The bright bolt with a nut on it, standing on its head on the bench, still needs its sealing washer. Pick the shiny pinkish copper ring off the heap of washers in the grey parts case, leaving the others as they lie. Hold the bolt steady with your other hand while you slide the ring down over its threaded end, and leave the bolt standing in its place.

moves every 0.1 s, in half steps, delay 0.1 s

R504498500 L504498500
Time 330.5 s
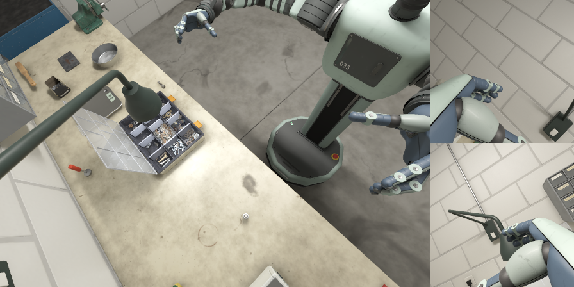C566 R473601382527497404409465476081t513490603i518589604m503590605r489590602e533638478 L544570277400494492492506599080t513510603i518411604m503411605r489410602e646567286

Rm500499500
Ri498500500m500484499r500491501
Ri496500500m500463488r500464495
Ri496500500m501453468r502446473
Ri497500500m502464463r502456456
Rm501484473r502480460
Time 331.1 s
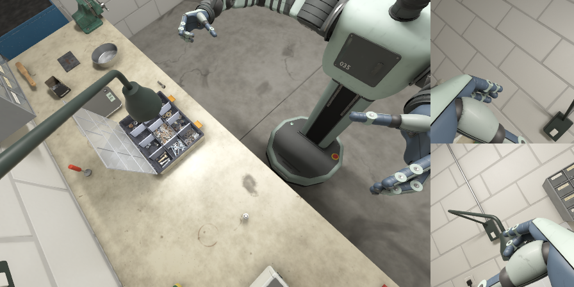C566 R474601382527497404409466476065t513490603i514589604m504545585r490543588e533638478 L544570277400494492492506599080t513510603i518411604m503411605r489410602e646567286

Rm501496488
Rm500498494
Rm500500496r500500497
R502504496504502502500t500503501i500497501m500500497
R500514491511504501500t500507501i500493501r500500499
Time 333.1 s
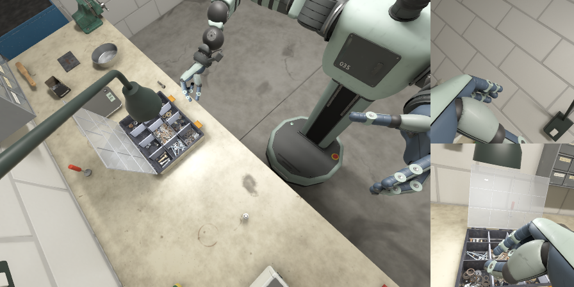C566 R460646357502577436403486480004t513527605i513550605m505537562r491534555e510614460 L544570277400494492492506599080t513510603i518411604m503411605r489410602e646567286

R471544454537512501500t500504499i500496499m500500499
R470540455534510502500t501507498i501493498m500500498r500500498
R471538458532510502500t500499501i500502501m499500500r499500500
R477528468526508501500m500500501
R488518479517506501500
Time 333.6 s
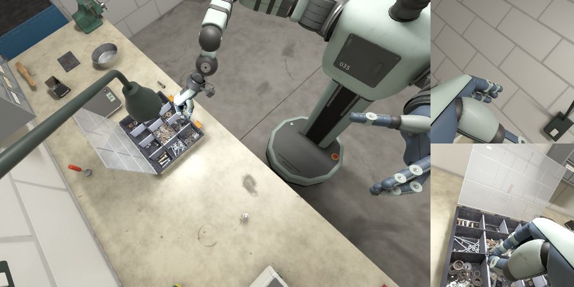C566 R452659346497593463401491486000t513532604i514546605m505537561r491534554e499602433 L544570277400494492492506599080t513510603i518411604m503411605r489410602e646566286

R495508491508504501500r500500501
Rt500499500
R502498501
hold
hold
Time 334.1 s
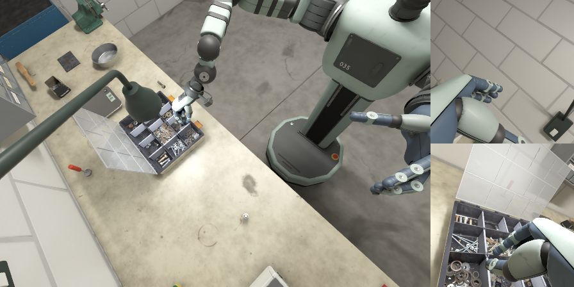C566 R450661345495595468401491488001t513529605i514549606m505537562r491534555e498600425 L544570277400494492492506599080t513510603i518411604m503411605r489410602e646566286

hold
hold
R504498502
hold
R504496502
hold
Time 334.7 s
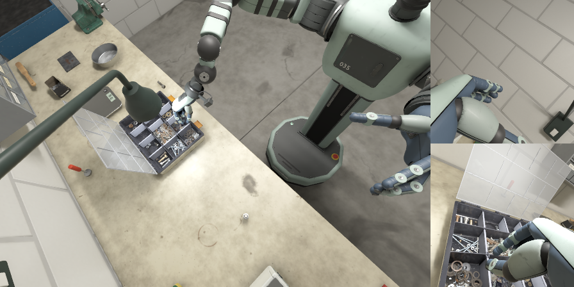C566 R450661344495595468401491488002t513529605i514549606m505537562r491534555e498600425 L544570277400494492492506599080t513510603i518411604m503411605r489410602e646566286

hold
R503502499501506498500
R503504499499514497500
R502506496498524495500
R500508496496532494500
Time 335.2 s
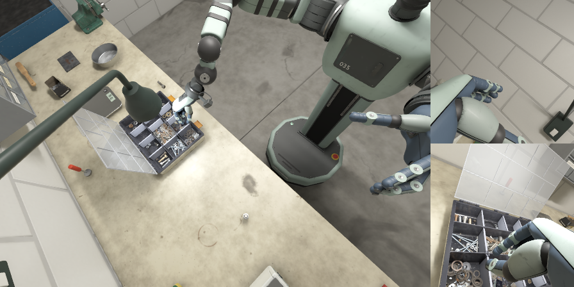C566 R450661344495595468401492492002t513529605i514549606m505537562r491534555e498600423 L544570277400494492492506599080t513510603i518411604m503411605r489410602e646566286

R501510494496534494500
R502512495497536492500e498506446
R502512495497536492500
R502512496497536492500
R502512496497536492500e509490441
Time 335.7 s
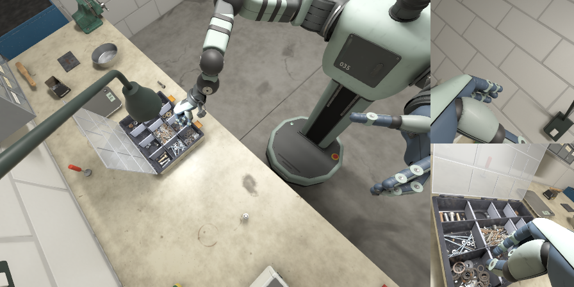C566 R450665343492594468403500524002t513529605i514549606m505537562r491534555e498600411 L544570277400494492492506599080t513510603i518411604m503411605r489410602e646566286

R502512496497536492500e515484439
R502510495496536494500e516490437
R501510494497536492500e517498439
R500512496497536492500e517502438
R500512496497536492500e521504439
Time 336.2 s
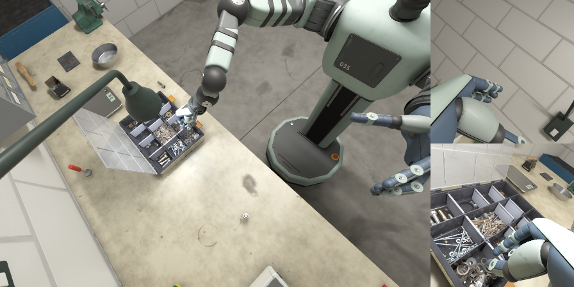C566 R450668341488594468416508554002t513529605i514549606m505537562r491534555e501598396 L544570277400494492492506599080t513510603i518411604m503411605r489410602e646566286

R502512496497534492500e522506442
R502508496498530495500e521508448
R503506499497522497500e516508461
R502504501499514497500
hold
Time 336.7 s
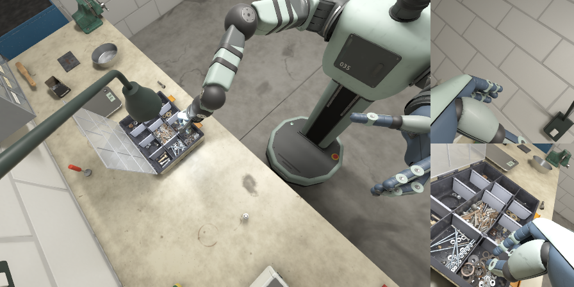C566 R449671340485594470435514575002t513529605i514549606m505537562r491534555e506598383 L544570277400494492492506599080t513510603i518411604m503411605r489410602e646566286

hold
hold
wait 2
R503498503
R502498505
hold
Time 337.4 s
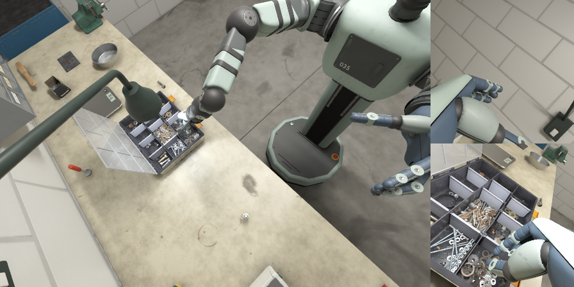C566 R449671340485594470437514577002t513529605i514549606m505537562r491534555e507599382 L544570277400494492492506599080t513510603i518411604m503411605r489410602e646566286

hold
hold
R501506498
R498516495e506510481
R493530492e510516474
R492538490e512522468
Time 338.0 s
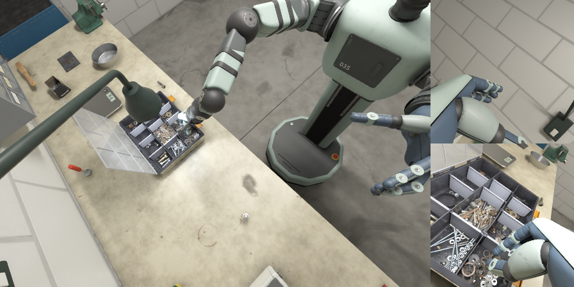C566 R448673339485594470437514577002t513529605i514549606m505537562r491534555e507599381 L544570277400494492492506599080t513510603i518411604m503411605r489410602e646566286

R492540488e512530468
R492534488e511532472
R494524493
R496514498
hold
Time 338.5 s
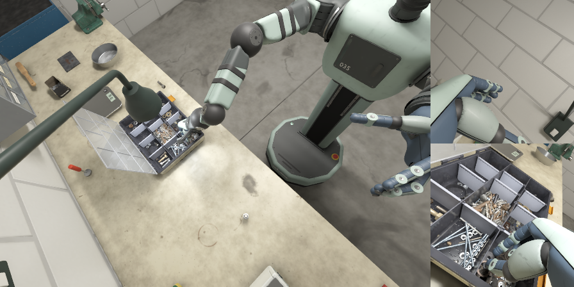C566 R446682336485594471437514576002t513529605i514549606m505537562r491534555e509605374 L544570277400494492492506599080t513510603i518411604m503411605r489410602e646566286

hold
hold
R499506502
R498512504
R498514504
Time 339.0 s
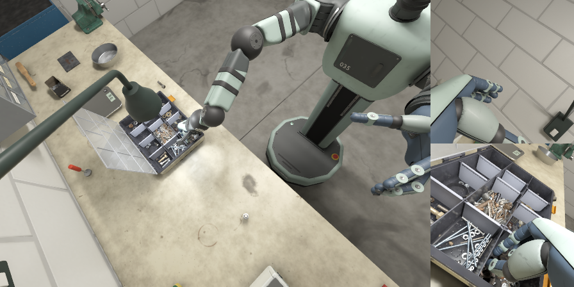C566 R445684336485594470437514576002t513529605i514549606m505537562r491534555e509607374 L544570277400494492492506599080t513510603i518411604m503411605r489410602e646566286

R501510503498502499500
hold
R503500503
R504500506
R507498508
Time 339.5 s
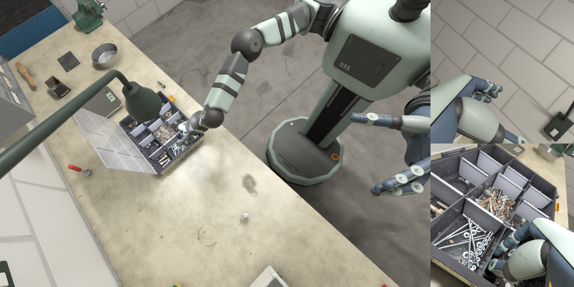C566 R445686336485594470438515577002t513529605i514549606m505537562r491534555e509609373 L544570277400494492492506599080t513510603i518411604m503411605r489410602e646567286

R509498509
R507496508
R506496507
R504492506
R503486503
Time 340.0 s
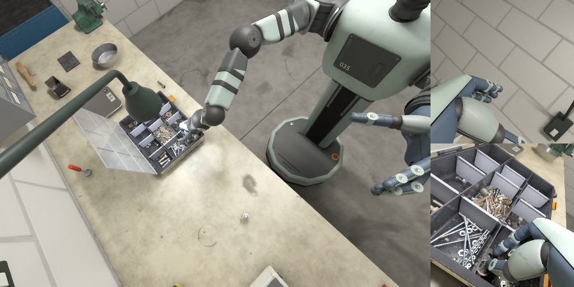C566 R446686337485594470438515577002t513529605i514549606m505537562r491534555e508607375 L544570277400494492492506599080t513510603i518411604m503411605r489410602e646567286

R501480503
hold
R501494503
hold
hold
